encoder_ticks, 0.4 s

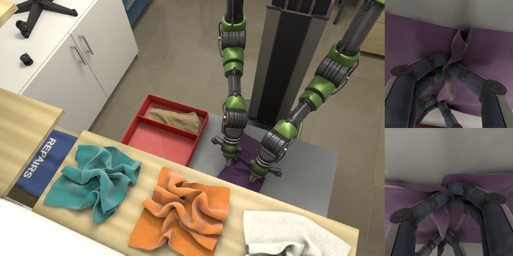R joints -21 -1 84 -14 -45 -149, 495 -68 16, 0 10 -99, -100 3 0, 0, tips 0 -9 143, 12 8 144, -12 8 145. L joints -21 7 76 -3 -48 -159, 519 32 17, -11 -15 -98, 99 -8 -10, 0, tips 0 7 143, 12 -8 145, -12 -7 145. Torso joints 748. Base. Camera 968 38 1183, -42 -24 -88, -38 92 -8
1809,2039,3008,1886,1532,357,0,0,-9,143,12,8,144,-12,8,145,1811,2132,2907,2012,1504,239,0,0,7,143,12,-8,145,-12,-7,145,748,0,0,2048

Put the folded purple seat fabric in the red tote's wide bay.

1810,2035,3032,1892,1513,349,0,0,-3,141,12,3,143,-12,3,143,1807,2120,2940,2001,1487,251,0,0,2,141,12,-4,143,-12,-4,144,748,0,0,2048
